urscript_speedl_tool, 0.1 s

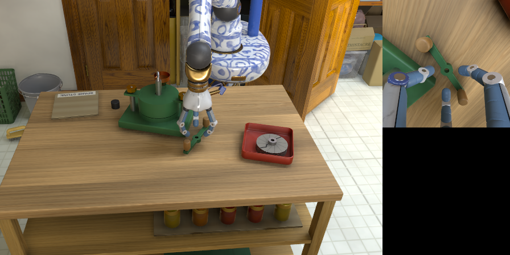R 30 716 971, 0 100 0, 4 0 -100, 50, tips 0 -33 147, 29 17 146, -28 16 146. Base. Camera 761, 1 59 81, 100 -2 0

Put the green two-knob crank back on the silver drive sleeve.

speedl(in_tool([-0.005, -0.005, 0.064, 0.00, 0.00, -0.12]), a=5)
rq_move(166)
set_thumb([0.000, 0.000, 0.000])
set_index([0.000, 0.000, 0.000])
set_middle([0.000, 0.000, 0.000])
set_base([0.000, 0.000, 0.00])
